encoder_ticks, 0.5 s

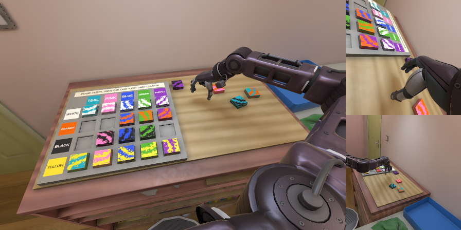R joints 81 88 -86 105 89 -48 -1, 457 -382 965, 0 0 -100, 95 31 1, 61, tips 13 2 105, 20 76 105, 5 76 105, -8 34 55, -18 33 50. Torso joints 660. Base. Head -31 50. Camera 117 -44 1377, 56 -33 -76, -52 -86 0
2971,3047,1066,3237,3062,1504,2032,61,13,2,105,20,76,105,5,76,105,-8,34,55,-18,33,50,660,0,0,2048,1693,2611

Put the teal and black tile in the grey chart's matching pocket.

2925,3181,1056,3157,3114,1560,1993,61,13,2,105,20,76,106,5,76,105,-8,34,55,-18,33,50,660,0,0,2048,1693,2611
